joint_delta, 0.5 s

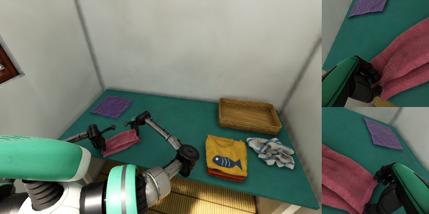R joints 65 55 -57 98 66 -58 17, 592 -204 855, -2 10 -100, 93 38 1, 59, tips 15 9 124, 21 84 125, 4 84 125, -12 85 121, -28 87 109. L joints 81 21 -80 100 47 -98 95, 497 -8 840, -19 -8 -98, -91 -35 20, 12, tips 15 -34 124, 21 -60 124, 4 -62 125, -13 -60 122, -28 -62 109. Torso joints 201. Base. Camera -174 -298 1651, 78 -9 -62, -14 -99 -4

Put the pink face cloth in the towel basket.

R500500500500500500500499t500500500i500500500m500499500r500500500l500500500 L526500480498447507495544t500524500i500477501m500479500r500479500l500477500 B500500500
